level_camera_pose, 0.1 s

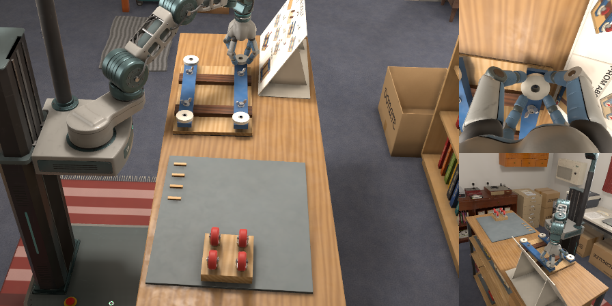R 73 1227 1918, 0 100 -1, 80 0 -60, 53, tips 0 -36 157, 36 0 157, 0 36 157, -36 0 157. Base. Camera 1308, 2 67 75, 100 -2 0
R518807730500600499580500440053t500500500i500500500m500500500r500500500 B500500500

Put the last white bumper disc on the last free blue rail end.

R518807729500600499580500440038t500503499i493500499m500493498r506500498
